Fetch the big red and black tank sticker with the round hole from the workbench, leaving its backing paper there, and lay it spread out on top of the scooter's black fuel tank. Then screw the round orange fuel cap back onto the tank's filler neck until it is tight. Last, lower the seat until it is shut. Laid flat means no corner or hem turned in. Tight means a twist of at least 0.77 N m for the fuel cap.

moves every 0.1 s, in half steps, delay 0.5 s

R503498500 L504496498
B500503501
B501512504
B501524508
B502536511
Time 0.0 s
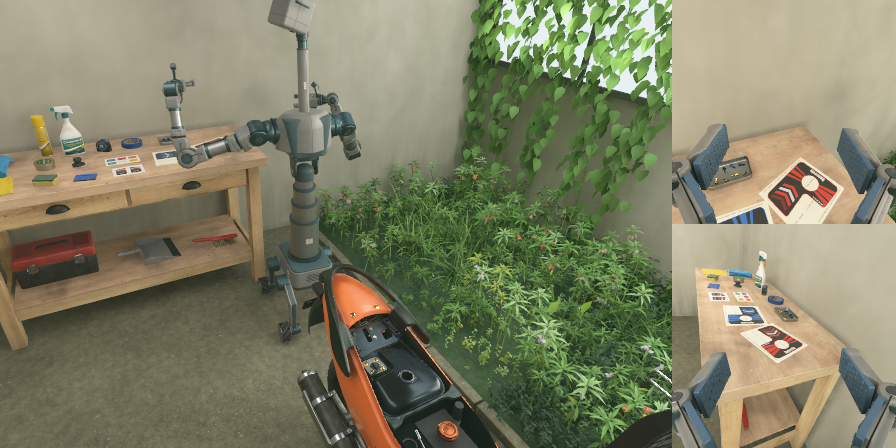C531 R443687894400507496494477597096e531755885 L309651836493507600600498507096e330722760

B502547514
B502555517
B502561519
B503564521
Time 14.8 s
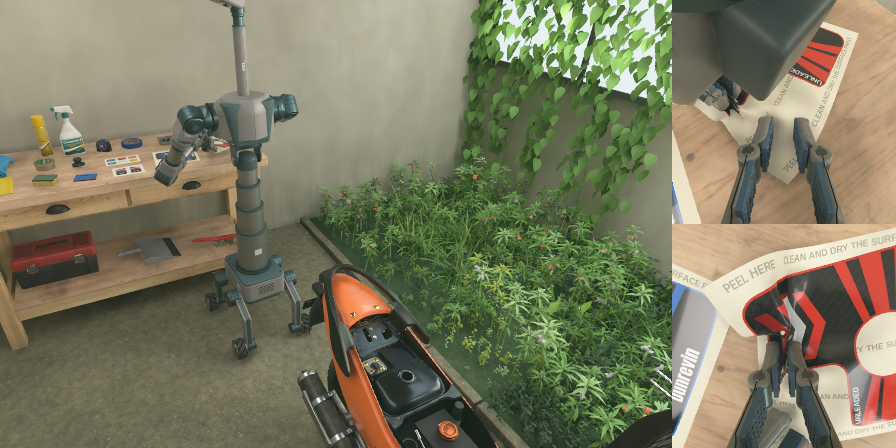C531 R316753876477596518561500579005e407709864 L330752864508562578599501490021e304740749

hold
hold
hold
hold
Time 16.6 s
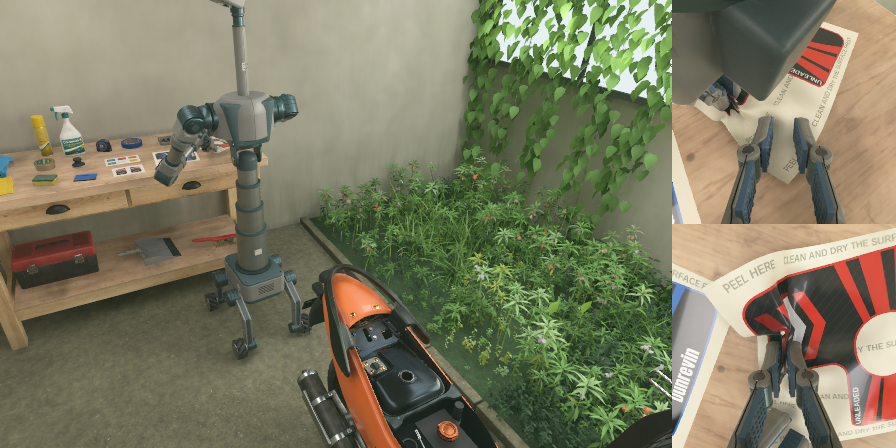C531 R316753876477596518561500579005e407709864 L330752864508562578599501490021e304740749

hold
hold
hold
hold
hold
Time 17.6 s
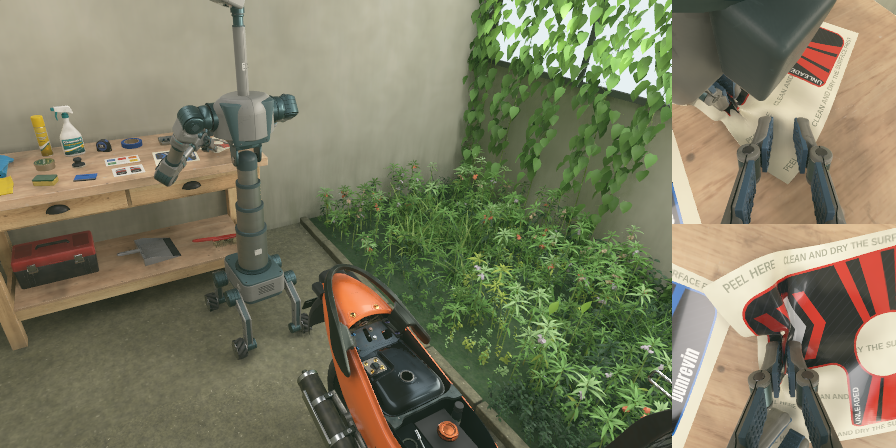C531 R316753876477596518561500579005e407709864 L330752864508562578599501490021e304740749

R508476496489500484500
R507476498490500487500
R506482499492500491512
R504488498496500495500
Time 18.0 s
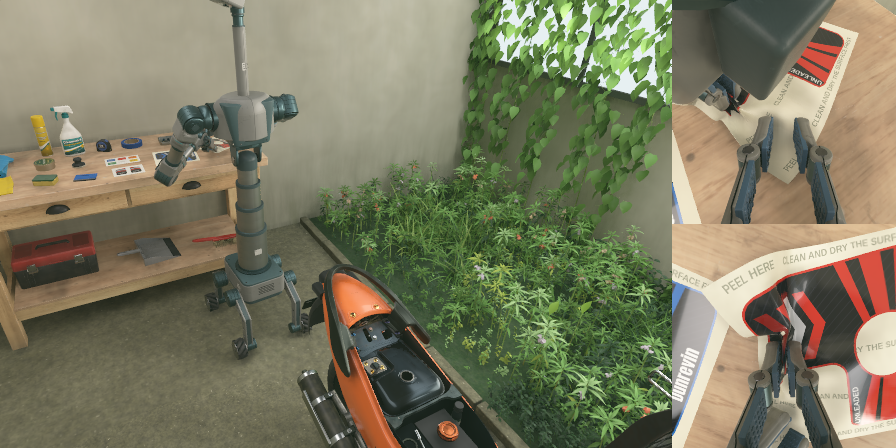C531 R316752876479596517561500579005e406708863 L330752864508562578599501490021e304740749

hold
hold
hold
hold
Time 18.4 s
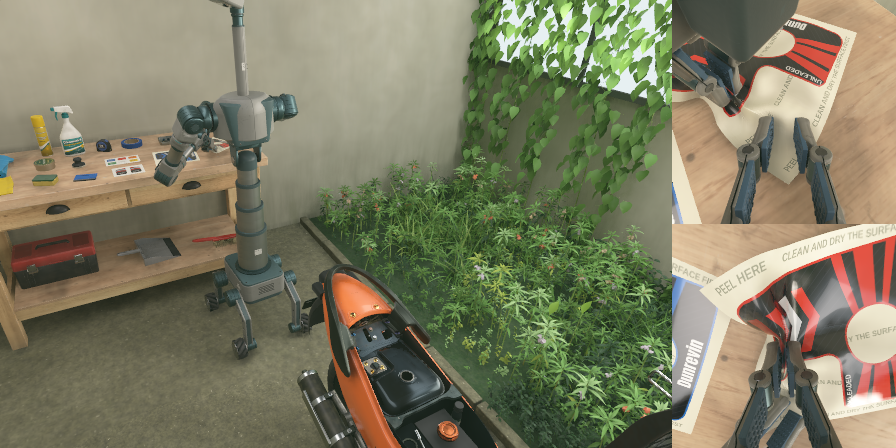C531 R317749876487599510562500579004e402704863 L330752864508562578599500489021e304740749

hold
R500500503
R500502503
R500500503
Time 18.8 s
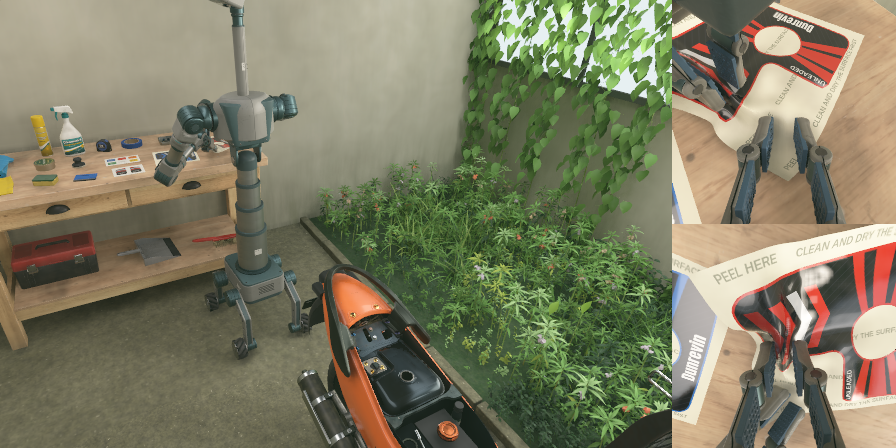C531 R317748876489599509562500579016e402704863 L330752864508562578599500490021e304740749

hold
hold
hold
hold
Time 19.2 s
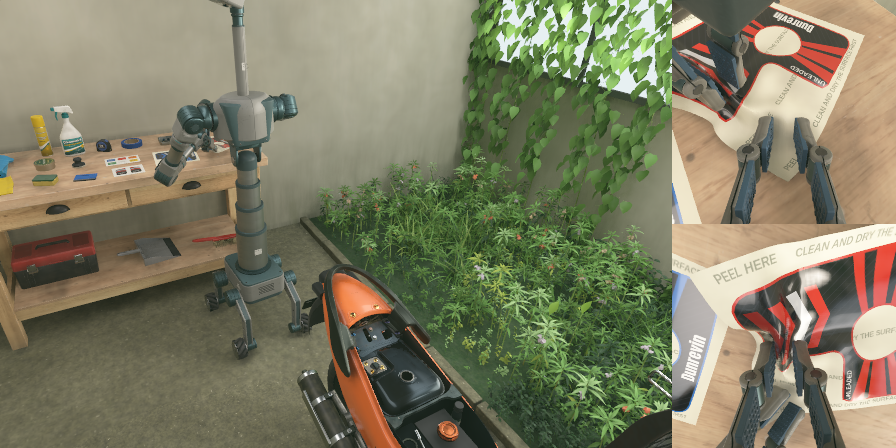C531 R317748876489599509562500579016e402704863 L330752864508562578599500490021e304740749

R506500499
R508500496500500500504
R514502491
R518502486498500499506
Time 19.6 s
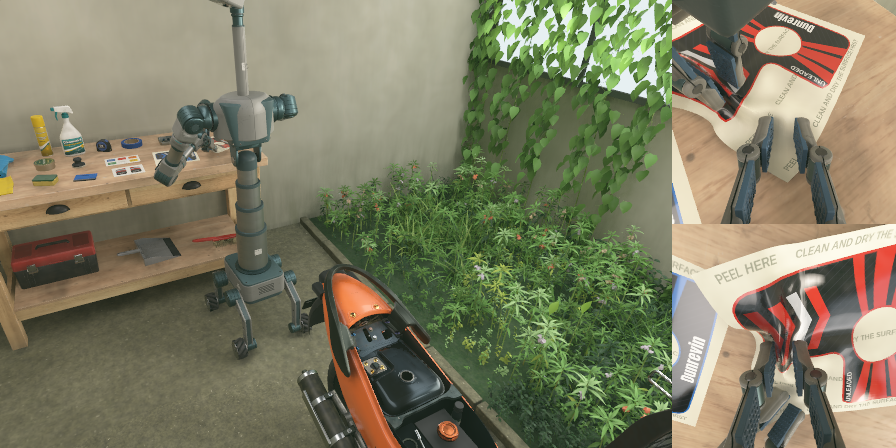C531 R317748876489599509562500579016e402704863 L330752864508562578599500490021e304740749

R520502483
R519500484
R516500489
R510500493
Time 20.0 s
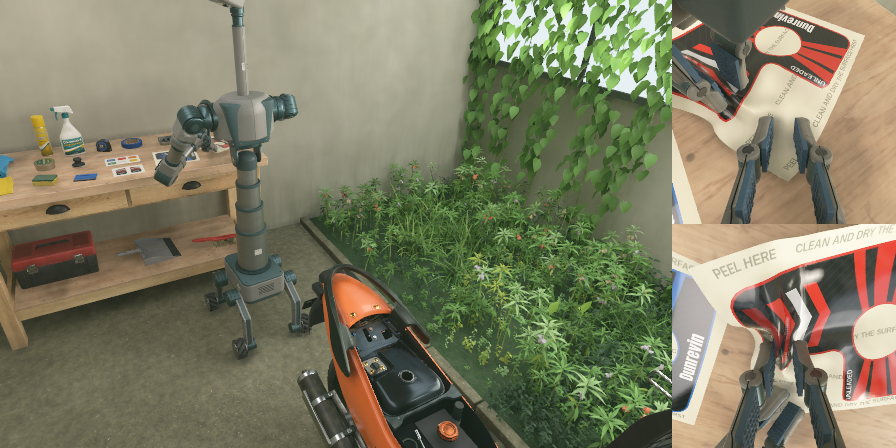C531 R318749874489599509562499579022e403705864 L330752864508562578599500490021e304740749

R505500496
R503500500
hold
R502498501499500502478
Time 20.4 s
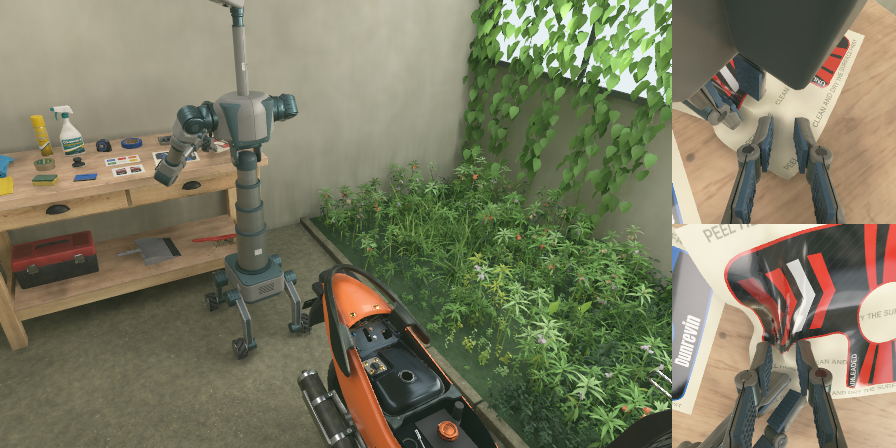C531 R322749871489599509562500579023e407707864 L330752864508562578599500490021e304740749

hold
hold
hold
hold
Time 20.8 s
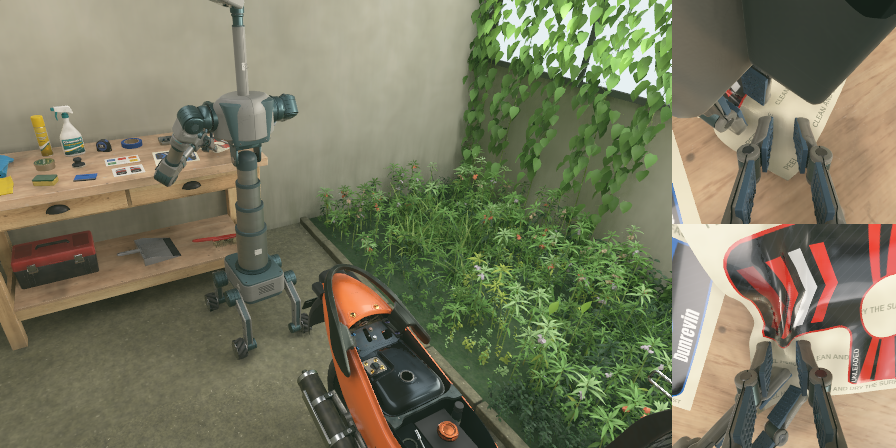C531 R322749871490599508562500579023e407707864 L330752864508562578599501490021e304741749

hold
R499490504
R498482509
R498478513
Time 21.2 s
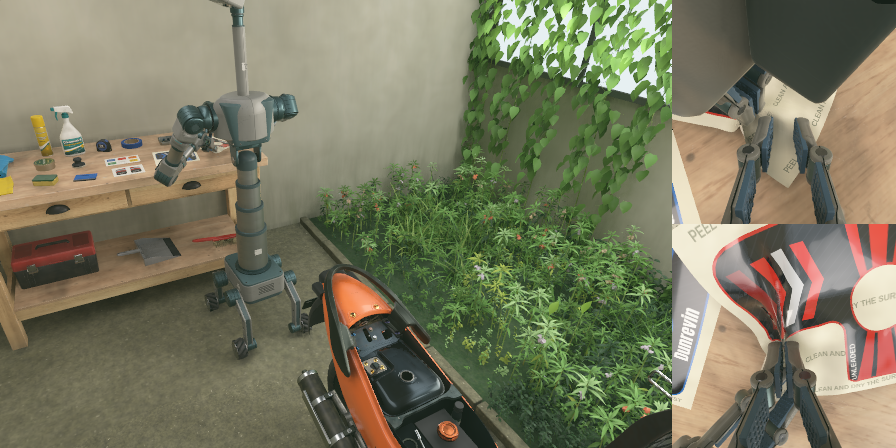C531 R322749871489599508562501578002e407707864 L330752864508562578599501490021e304741749

R497474515
R495470514503500502500
R495468514
R495472514
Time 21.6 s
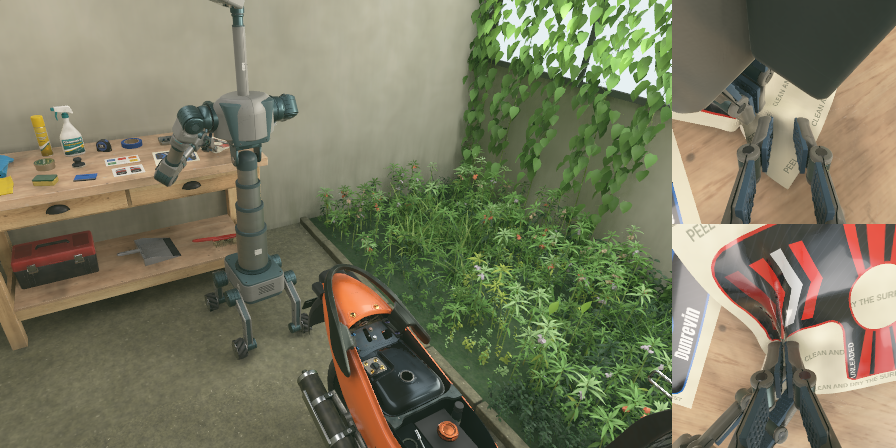C531 R322748871490599507562501579002e407707865 L330752864507562578599501490021e304741749

hold
hold
hold
hold
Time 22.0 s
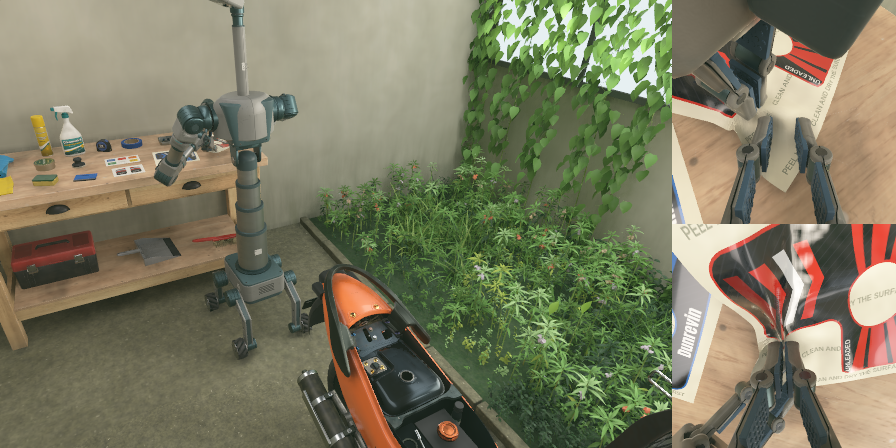C531 R322746872491599506561501579002e406705865 L329751865507562579599502490021e304740749

hold
hold
hold
hold
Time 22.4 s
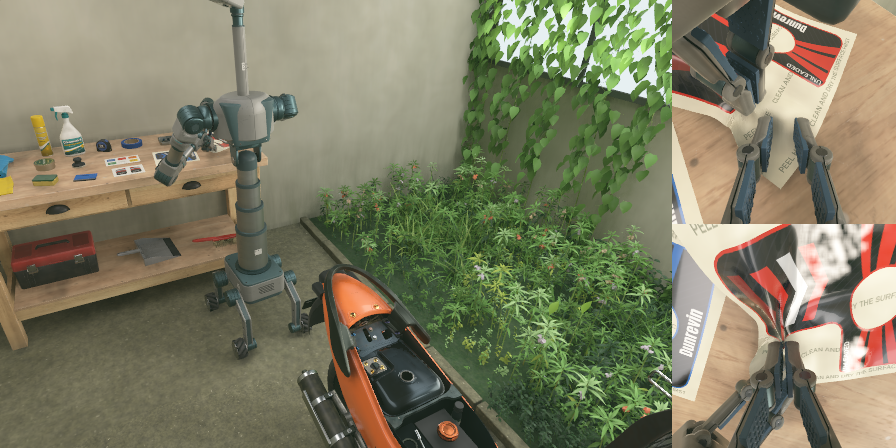C531 R322745873491599506561501579002e406705865 L329751865507561579599502490021e304740749

R500498500500500500500
hold
R500492503
L506522492
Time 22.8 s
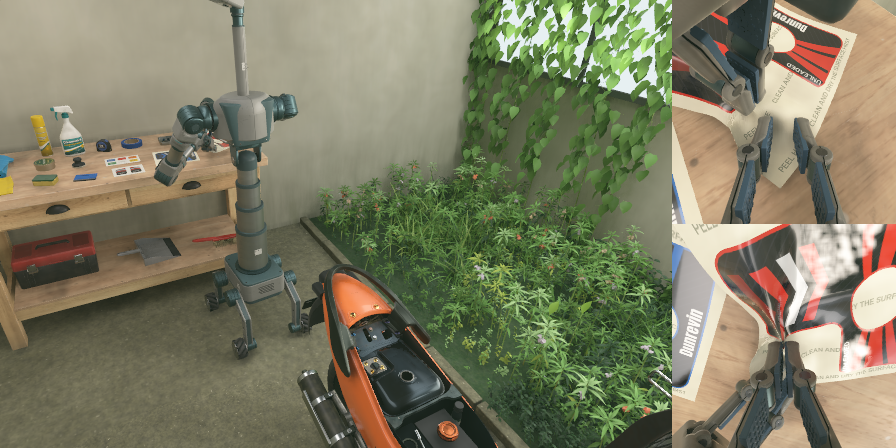C531 R322745873491599506562501579002e406705865 L329751865507561579599502490021e304740749

hold
hold
R503498500500500500500
hold
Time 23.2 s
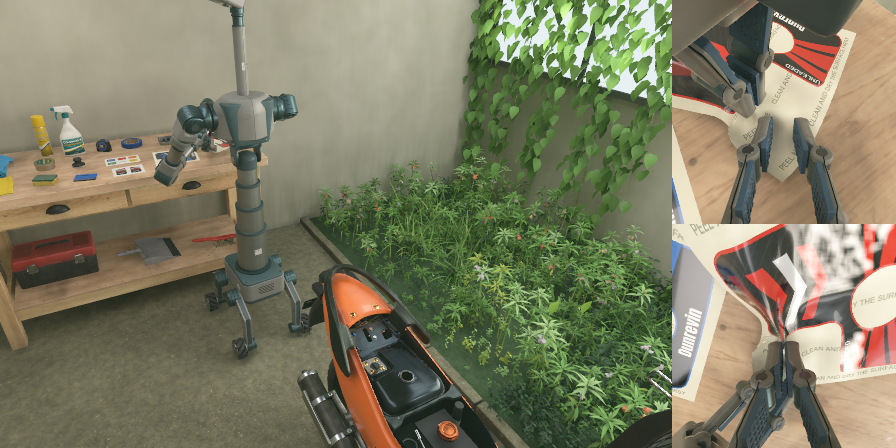C531 R322746872492599506561501579002e406705865 L329752865507562578599502490021e304740749

hold
hold
R503498500500500500500
hold
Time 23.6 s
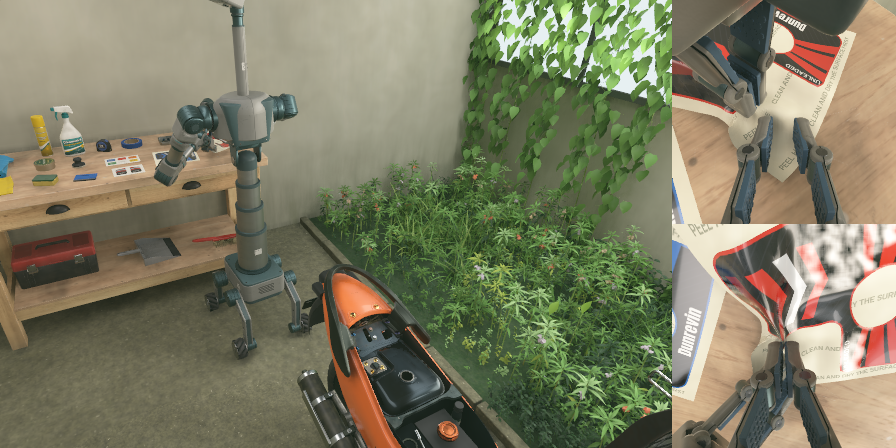C531 R322746872492600505561501579002e406705865 L329752865507562578599501490021e304740749

hold
hold
hold
R500496500500500500516
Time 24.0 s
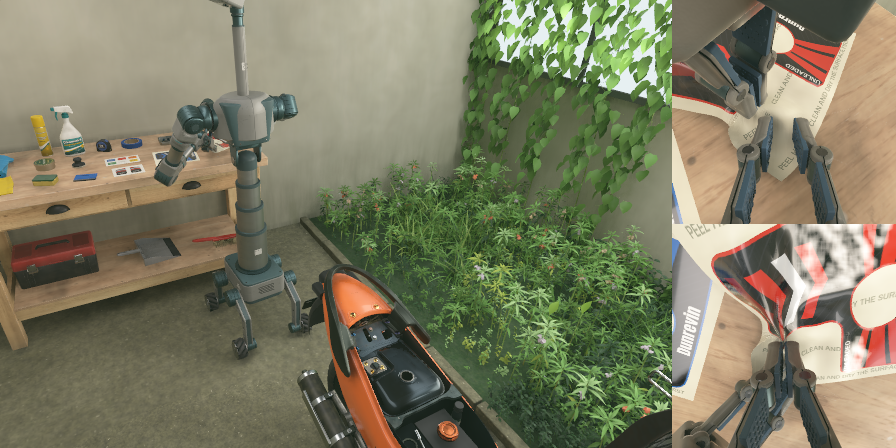C531 R323747872492600505561501579002e406705865 L329752865508562578599501490021e304740749

hold
hold
hold
hold
hold
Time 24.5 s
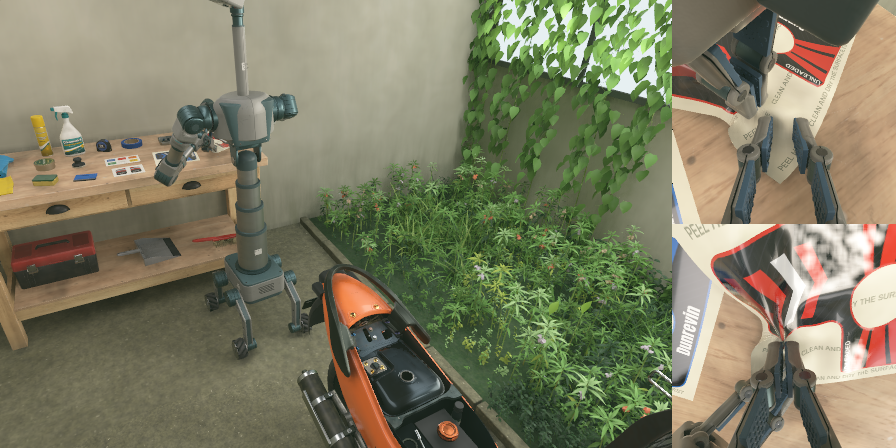C531 R323747872492600505561501579006e406705865 L329752865508562578599501490021e304741749

hold
R502498501502500501500
R503498500505502506500
R501498498505502506500
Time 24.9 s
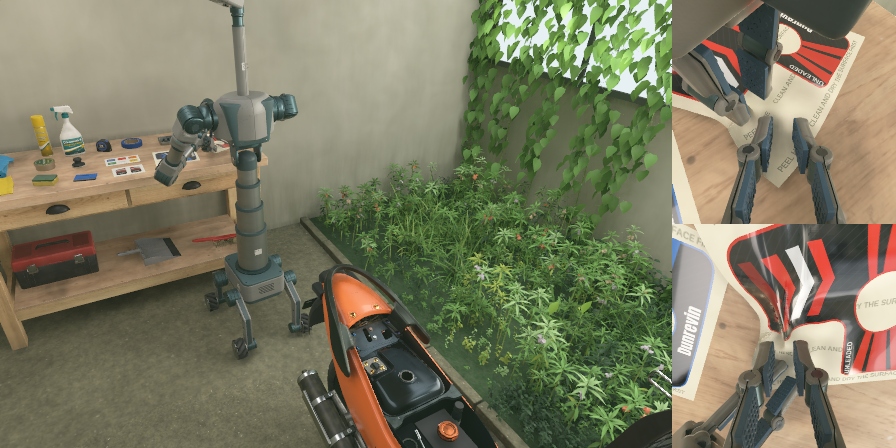C531 R322746872492600505561501579018e406705865 L329752865508562578599501490021e304741749

R501498498503500502500
hold
hold
hold
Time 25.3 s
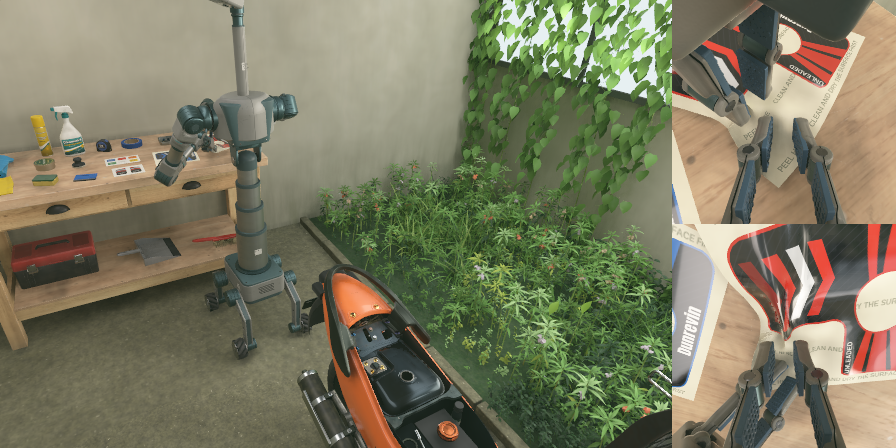C531 R322746872490599507562501579018e407706865 L329752865508562578599501490021e304741749

R498484509498500496504
R494474515494500491514
R493476512487500483500
R496488505483500480506
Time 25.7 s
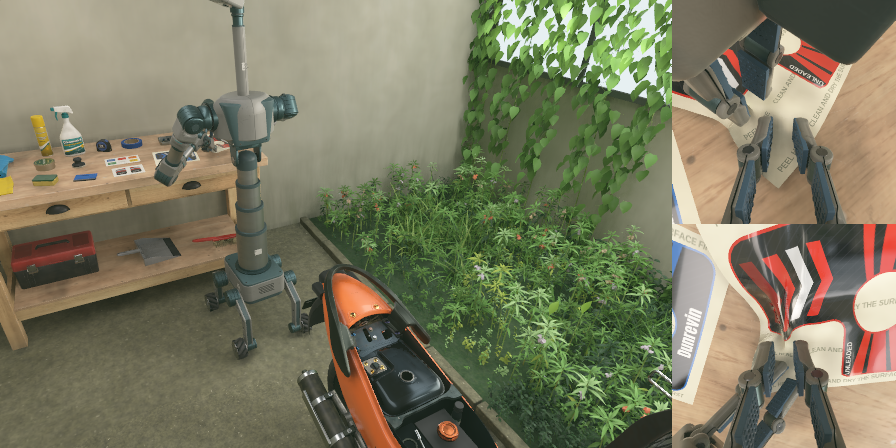C531 R322746872489599508562500579018e407706865 L329752865508562578599501490021e304741749

R500494503486500482500
R500494503491500488500
R502496501
hold
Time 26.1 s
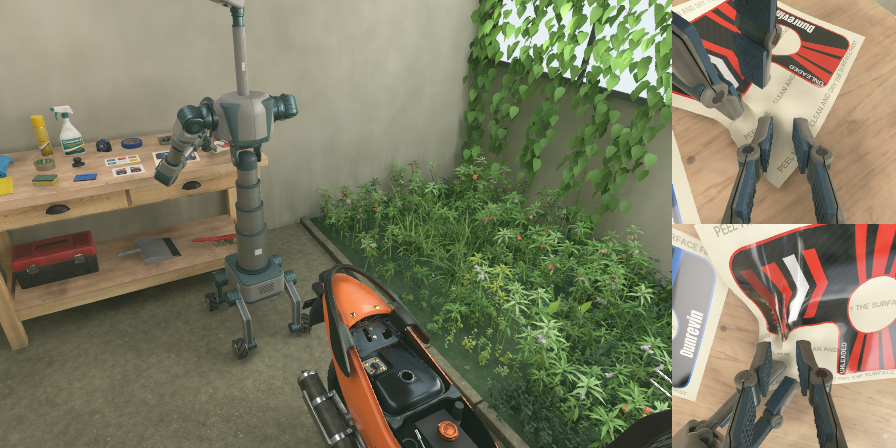C531 R321743874496600503562500579032e402701865 L329752865508562578599501490021e304741749

hold
R503502500500500500496
R504508498500500500487
R505516496
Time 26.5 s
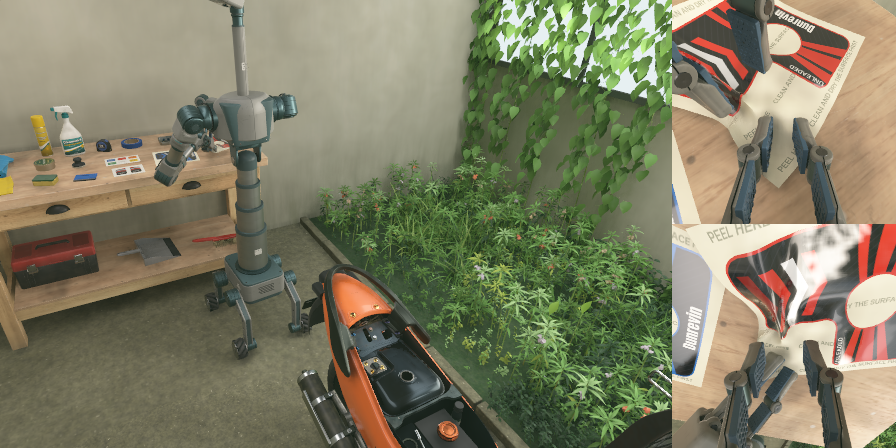C531 R321742874505600496562500579036e396697863 L329752865508562578599501490021e304741749

R508520496500498500493
R507518498
R504512498
hold
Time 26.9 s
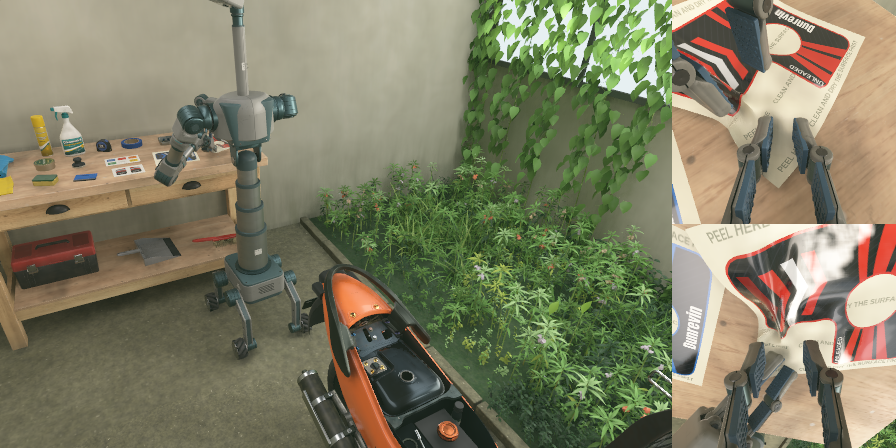C531 R321743874506600496562500579033e397698863 L329752865508562578599501490021e304741749

R503500500
hold
hold
R503498500500500500480
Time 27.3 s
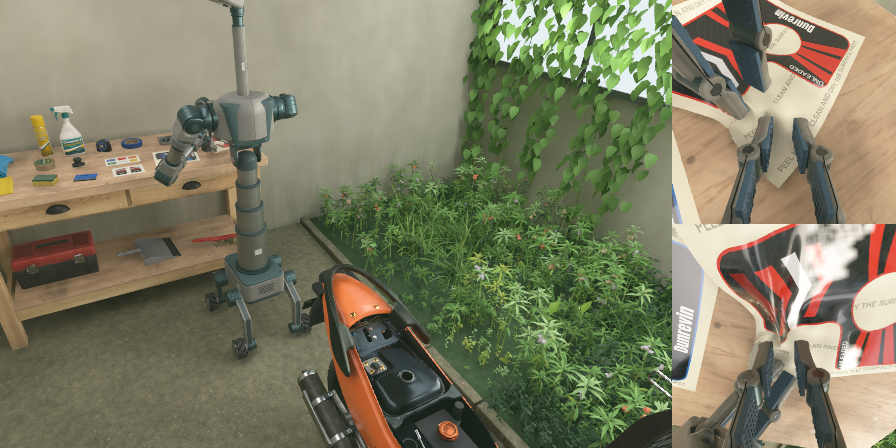C531 R322747873506600496561500579020e398700863 L329752865508562578599501490021e304741749

hold
hold
hold
hold
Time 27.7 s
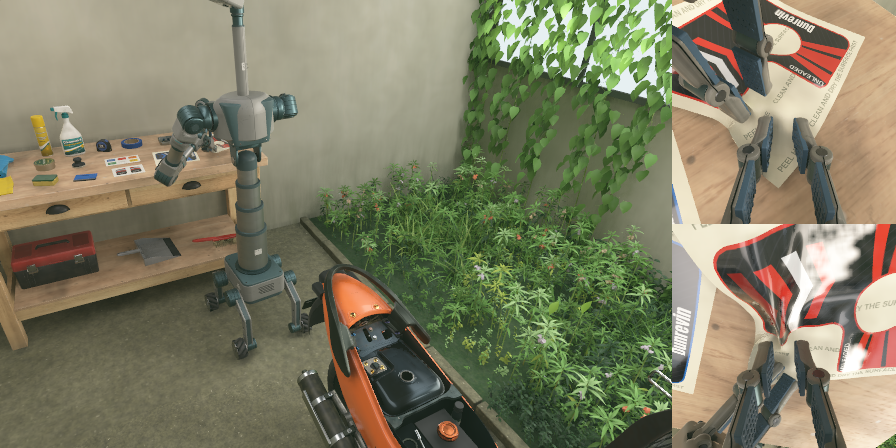C531 R322748873506600496561500579020e398700863 L329752865508562578599501490021e304741749

hold
hold
hold
R500490503
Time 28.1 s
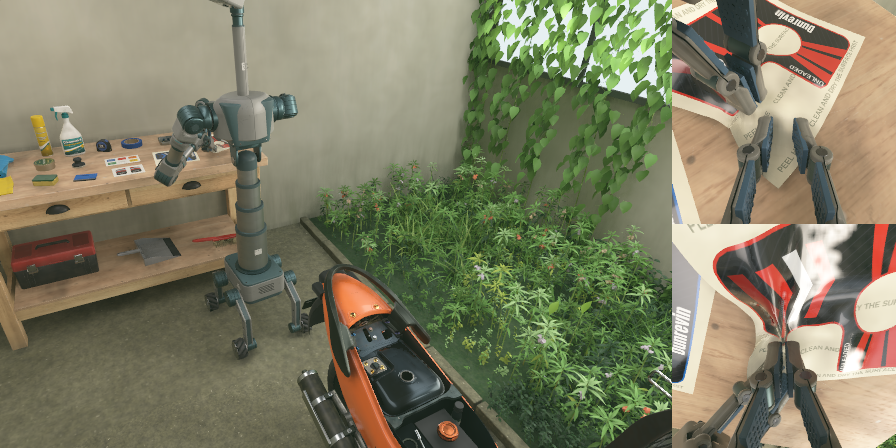C531 R322748873506600496561500579001e398700863 L329752865508562578599501490021e304741749

R500486507
R500482510
R501482508
R500484507
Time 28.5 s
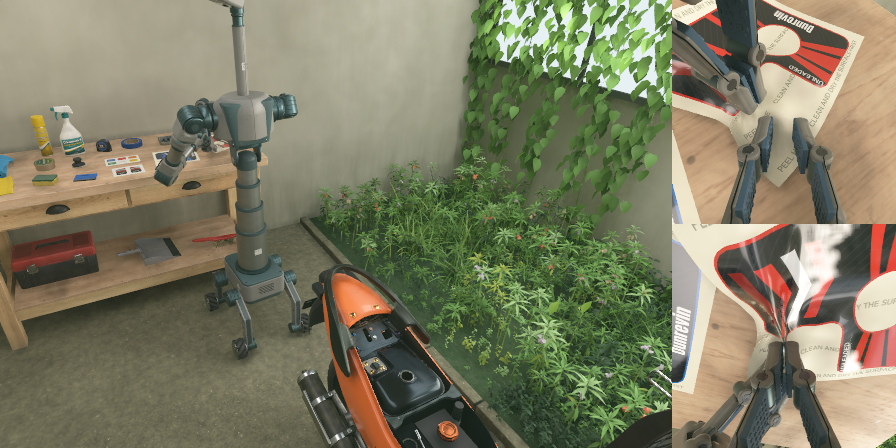C531 R322748873506600496561500579001e398700863 L329752865508562578599501490021e304741749

R500486507
R499488504
hold
hold
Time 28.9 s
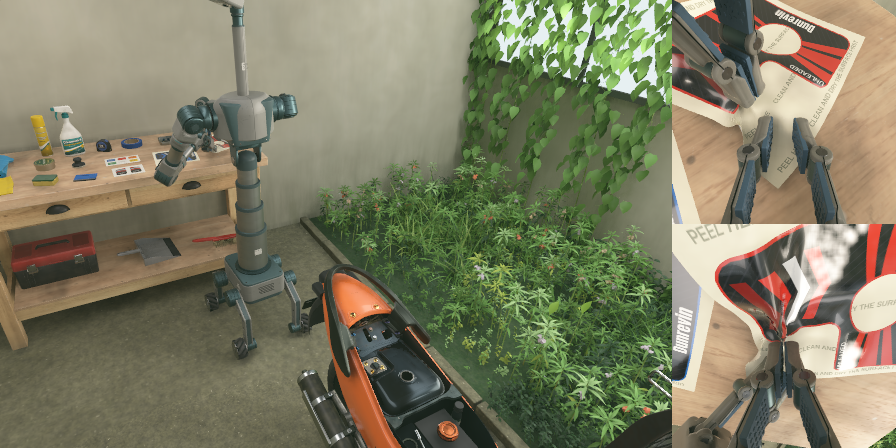C531 R322745875506600496561500579001e397698863 L329752865508562578599501490021e304741749

hold
hold
hold
hold
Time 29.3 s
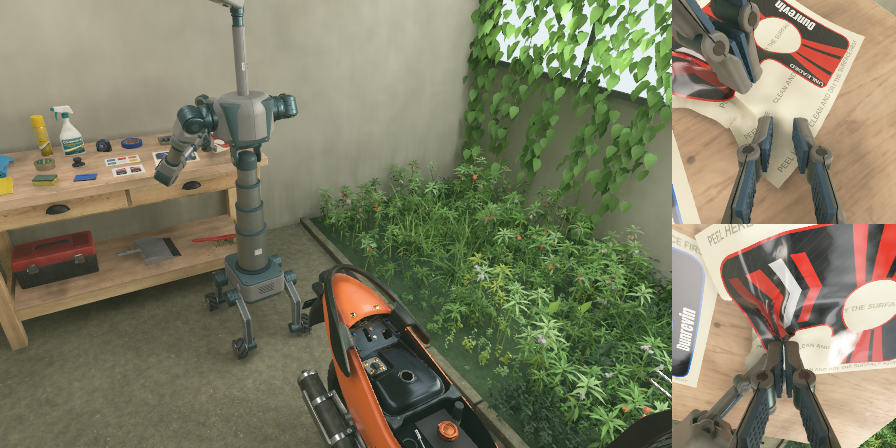C531 R322743876506600496561500579001e397697863 L329752865508562578599501490021e304741749

R500492503502500504500
R498484509502502507500
R496470519506502512500
R493460527510502517500
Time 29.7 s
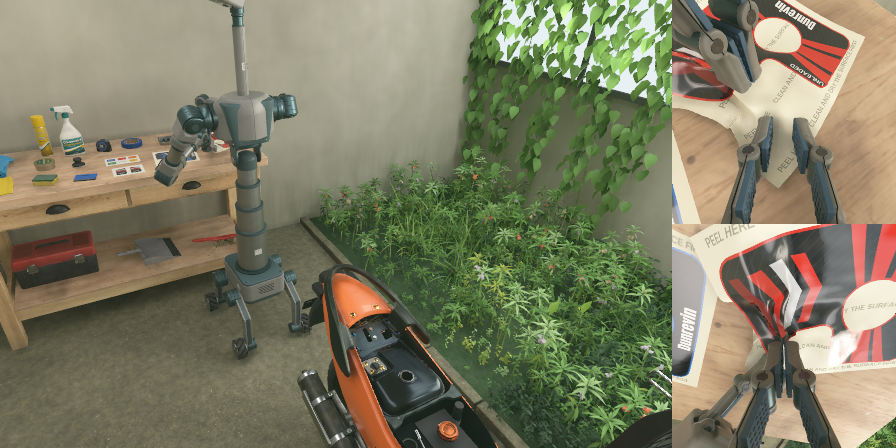C531 R322743876506600496561500579001e397697863 L329752865508562578599501490021e304741749

R493456530510500520500
R492454531509500522500
R492452531511502523500
R493450532511502523500
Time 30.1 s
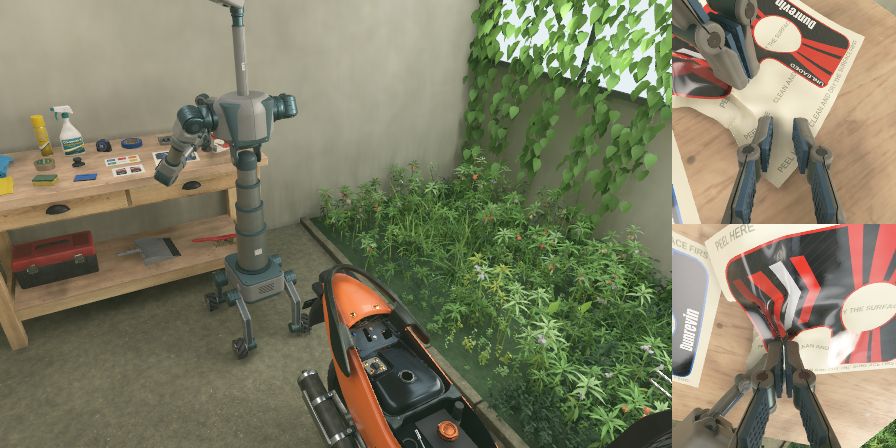C531 R321741877502600497562501579001e398696865 L329752865508562578599501490021e304741749

R497450535507500520500
R500448537504500518500e514492511
R503444540499502514500
R508444543496502509500
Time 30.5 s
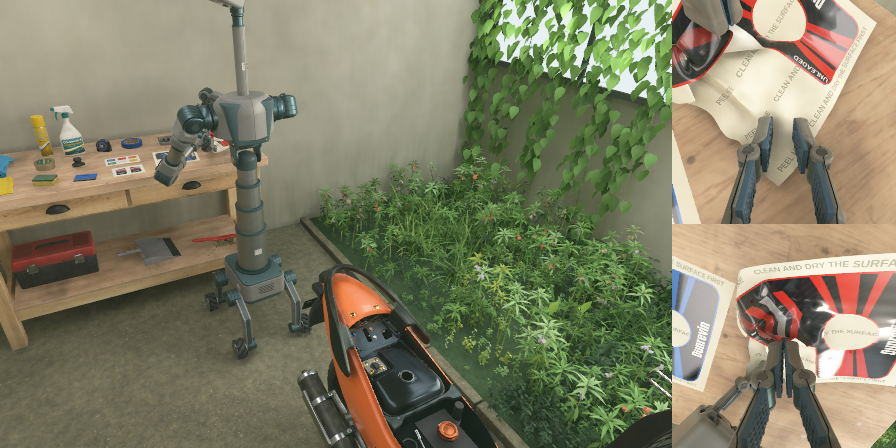C531 R319732883488599505562504579001e404694869 L329752865508562578599501490021e304741749

R511442546494500508500
R512442544494500508500
R515442543494500508500
R515442543494500508500
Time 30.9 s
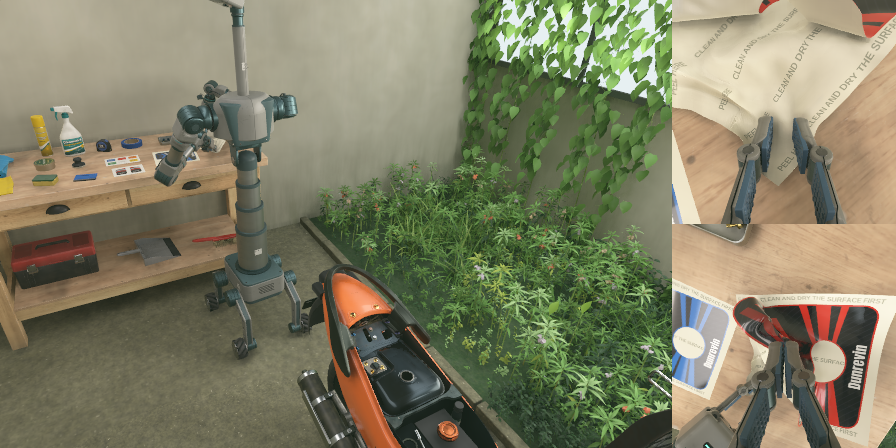C531 R318721891474596509561509578000e408692872 L329752865508562578599501490021e304740749

R518436546494500511500
R523432547494502511500
R529430549493502510500
R532428548493500510500
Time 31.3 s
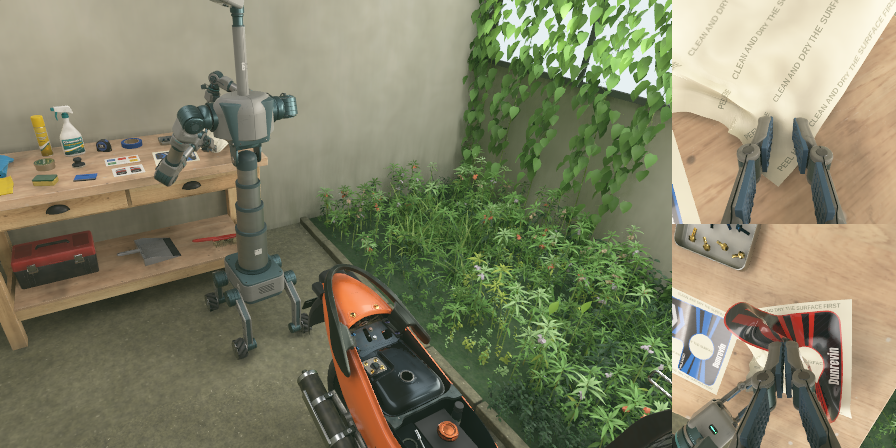C531 R320709901468595505561516577000e409685874 L329752865508562578599501490021e304740749

R533428547493500510500
R533428547494502511500
R531430545494502511500
R528434543494502508500
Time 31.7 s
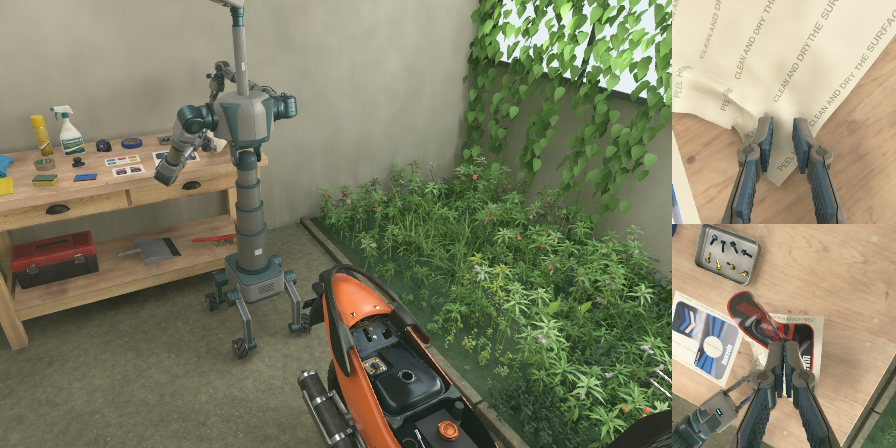C531 R325694912461592500560525576000e410676877 L329752865508562578599501490021e304740749

R520450530495500506500
R513468517498500506500
R507486508
hold
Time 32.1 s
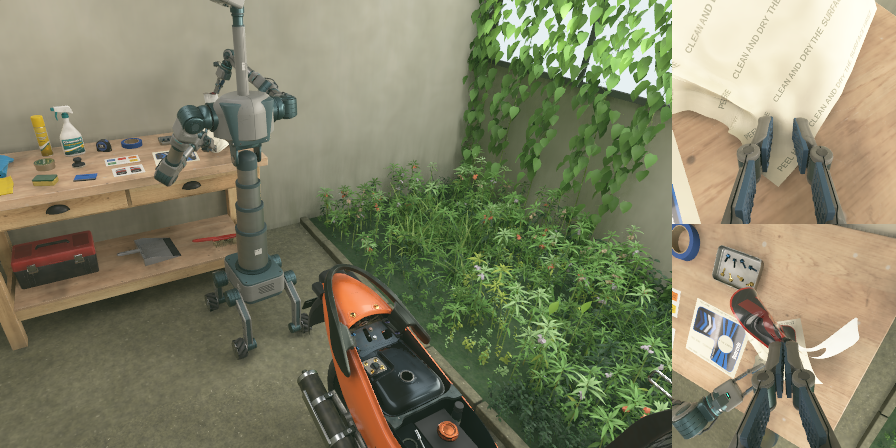C531 R331681921455589496559533574000e412664878 L329752865508562578599501490021e304740749

hold
R500498500
hold
R501498498
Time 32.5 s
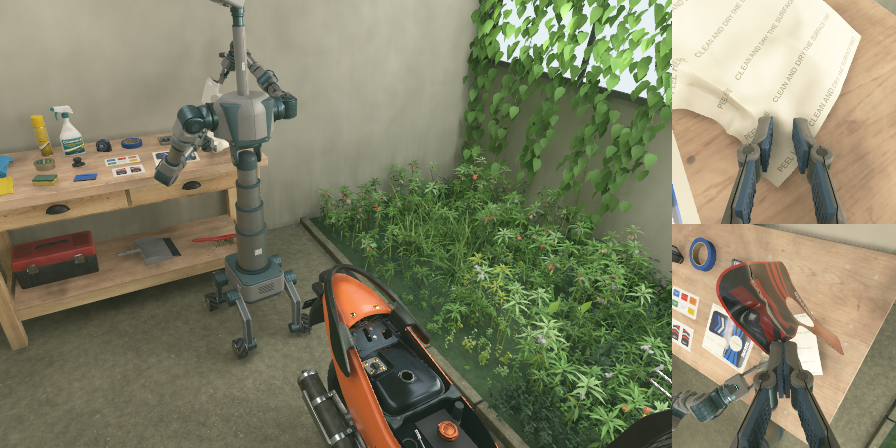C531 R335671927451587493557538573000e411657877 L330752865508562578599501490021e304740749

hold
hold
hold
hold
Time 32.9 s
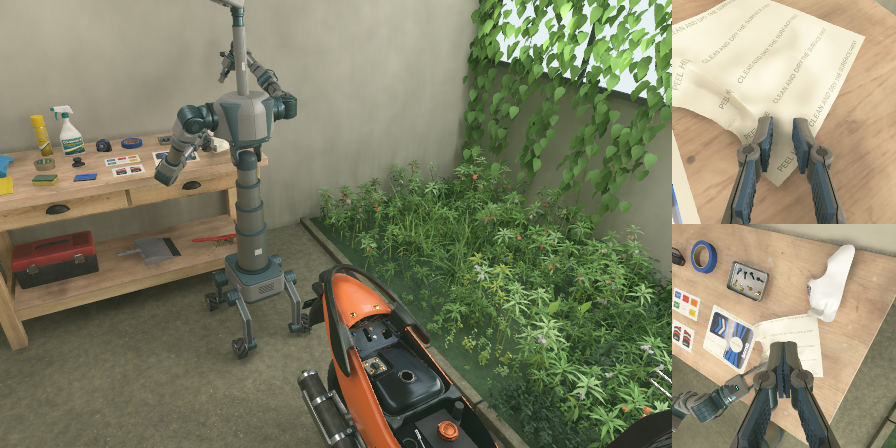C531 R335671928451587494557538573000e410656876 L330752865508562578599501490021e304740749

hold
hold
hold
R503506500503500502510 L503512492493500500505
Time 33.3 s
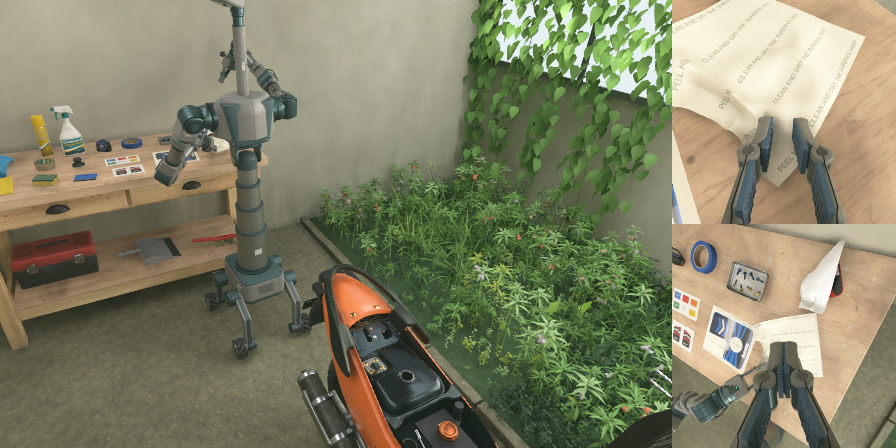C531 R335671928451587494557538573000e410656876 L330752865508562578599501490021e304740749

R506516502508498506513 L504502491493500500508
R514534505516498512500 L503480490
R518546506521498518511 L496456492497500500505
R521554505525496521500 L490442503500500500500
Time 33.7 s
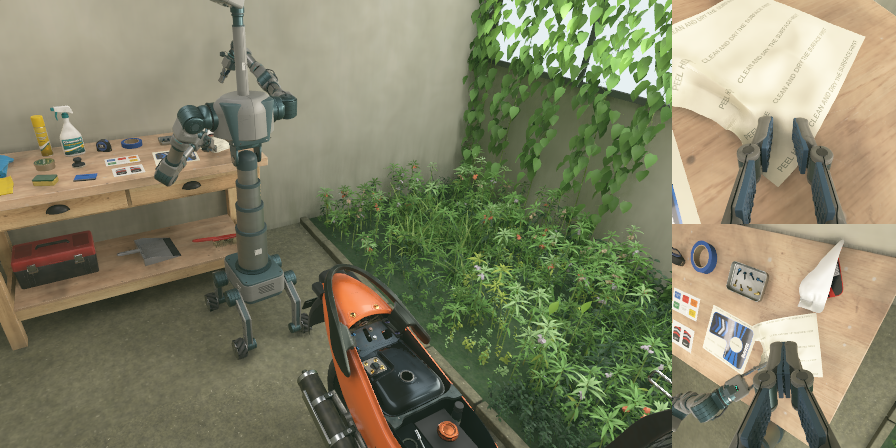C531 R335671928451587494557538573000e410656876 L330752865508562578599501490021e304740749

R521554505526496522514 L485444517504498498503
R520554507526496522500 L479452532508496499500
R520556507526496522514 L472462541513494500503
R520556507526496522500 L468470546514494501500
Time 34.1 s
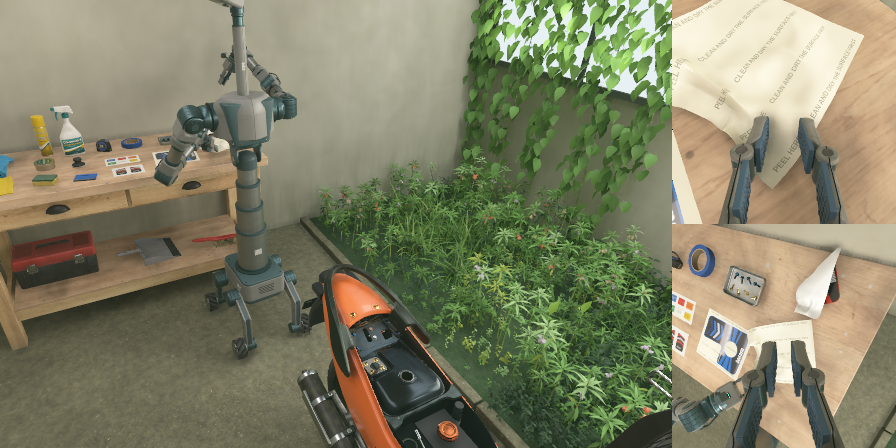C531 R337678929444583503554534577021e421670881 L329748863507564576599500490035e303740750

R520556507526496522513 L467474548514494501503
R520554507526496522500 L467474548516494499500
R520554507526496522513 L467474548516494499500
R518554506526496522500 L468476546513494500500
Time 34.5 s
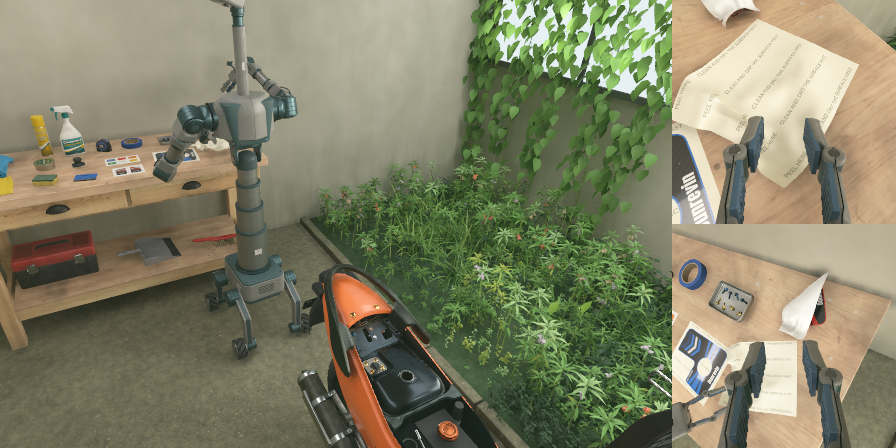C531 R340689931433573515547527584037e436688881 L326739868506561579600500492040e301737756

R518554506526496522513 L468476546513494500505
R516554505526496522500 L468476546516494499500
R515548503525498521506 L471478543513494500500
R513536502518498513500 L477482531510494500500
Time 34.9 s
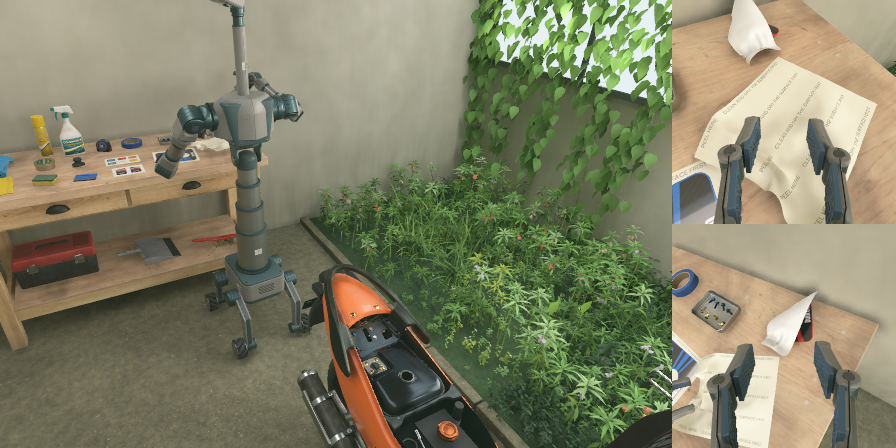C531 R345701933422557525541516590058e449702876 L319733879503552585600500496044e302735761

R509520502511498508500 L485486517507496500500
R503508500506500505500 L491492506
hold
L500498497
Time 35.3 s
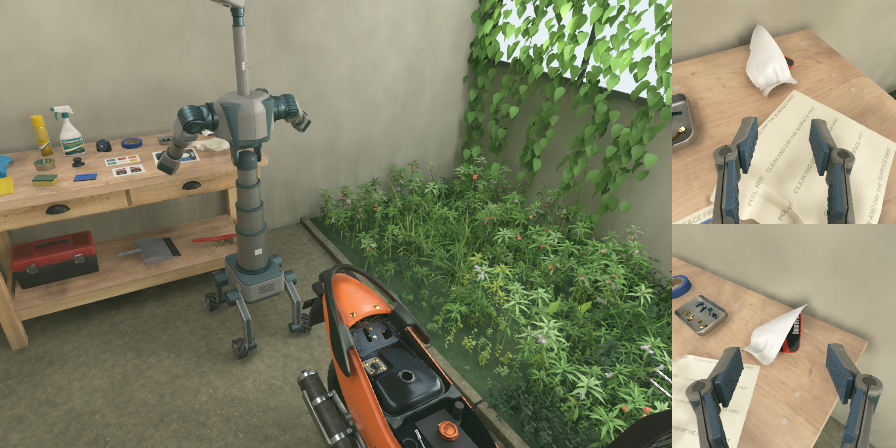C531 R349714935414538532537505593079e458714869 L312729890500544590600500500049e303733768

hold
hold
hold
R499494494
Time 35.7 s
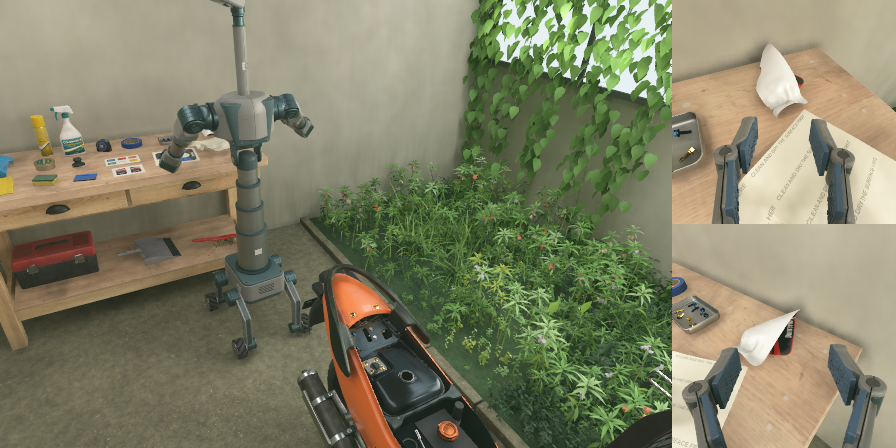C531 R350718936411531535536500593080e460716867 L309727894498541591600500503049e303733769

R498494493 L499498494
hold
L498496496
hold
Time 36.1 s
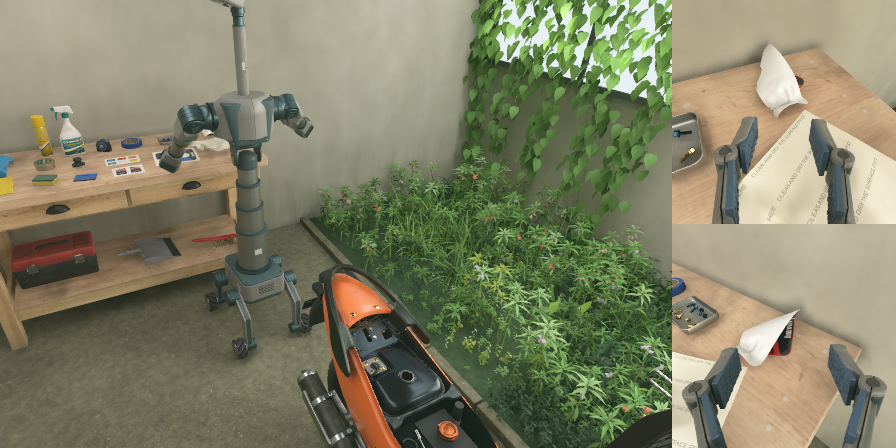C531 R350718936411531535536500593080e460716867 L309727894498541591600500503049e303733769

hold
L500498500501498496500
L502500501500494490500
L502502504500488483500
